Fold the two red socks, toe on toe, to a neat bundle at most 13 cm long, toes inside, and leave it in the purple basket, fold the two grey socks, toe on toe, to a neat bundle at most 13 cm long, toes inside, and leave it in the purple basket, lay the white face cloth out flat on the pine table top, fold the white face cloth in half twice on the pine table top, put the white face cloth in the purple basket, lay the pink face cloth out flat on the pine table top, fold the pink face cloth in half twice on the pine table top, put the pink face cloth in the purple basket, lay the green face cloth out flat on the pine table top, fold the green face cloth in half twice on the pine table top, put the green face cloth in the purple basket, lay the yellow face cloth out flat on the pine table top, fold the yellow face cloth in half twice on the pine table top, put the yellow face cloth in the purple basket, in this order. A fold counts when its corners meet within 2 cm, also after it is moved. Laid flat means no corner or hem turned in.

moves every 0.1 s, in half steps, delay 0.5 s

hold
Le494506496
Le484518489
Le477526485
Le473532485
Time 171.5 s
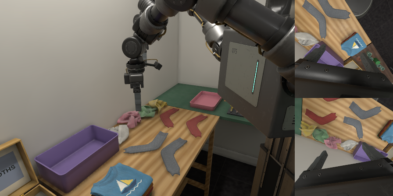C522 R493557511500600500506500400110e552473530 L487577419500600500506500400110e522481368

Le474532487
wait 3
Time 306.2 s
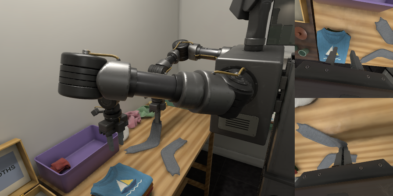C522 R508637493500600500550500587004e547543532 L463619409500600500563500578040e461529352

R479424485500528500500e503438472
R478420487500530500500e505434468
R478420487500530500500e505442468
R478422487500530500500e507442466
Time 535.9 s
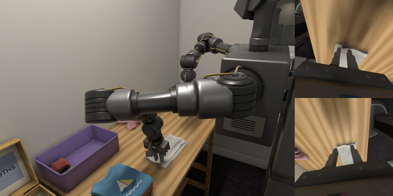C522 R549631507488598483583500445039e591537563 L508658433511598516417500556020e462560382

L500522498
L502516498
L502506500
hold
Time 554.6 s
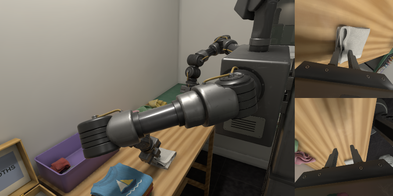C522 R557632526481594472583500444039e622542570 L504660437529587540551450570026e464572356

L502456498478494513503e491438572
L510462498478480509500
L520472499480468505503
L526476501482462503500
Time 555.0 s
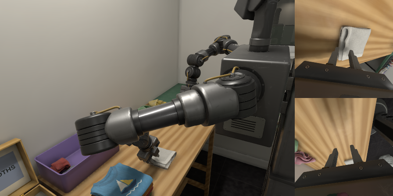C522 R557632526481594472583500444039e622542570 L502656434526589536552455572032e463568357

L528480501482462503500
L526482501482462503500
L520488501484470501500
L510494500
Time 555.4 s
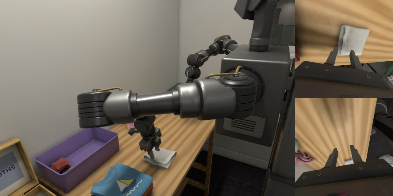C522 R557632526481594472583500444039e622542570 L503648434516596523552471581039e461557370

L502498498496496500503
hold
hold
hold
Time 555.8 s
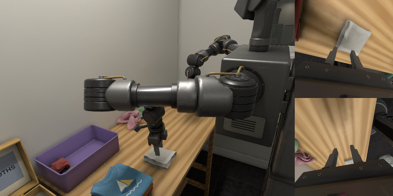C522 R557632526481594472583500444039e622542570 L508644434509599515530483594042e462551384

hold
hold
L500500500
hold
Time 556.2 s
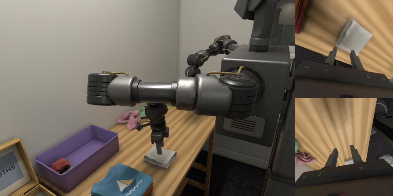C522 R557632526481594472583500444039e622542570 L509643433508599511523487596042e463550388

hold
L502512490498512504500
L503526478494524508503
L503540468492532510500
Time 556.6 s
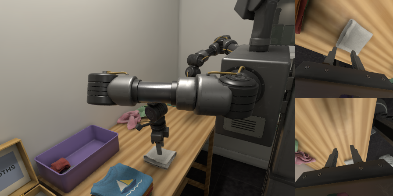C522 R557632526481594472583500444039e622542570 L509643434508599511523488596045e463550388

L503546464490532510506
L501548464490532510500
L501544470492530508500
L501538482494520506500
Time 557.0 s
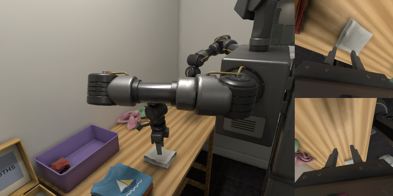C522 R557632526481594472583500444039e622542570 L509644433507599510526488596045e463550388

L500532492
L500526498e504518506
L500526500e502516502
L500524500
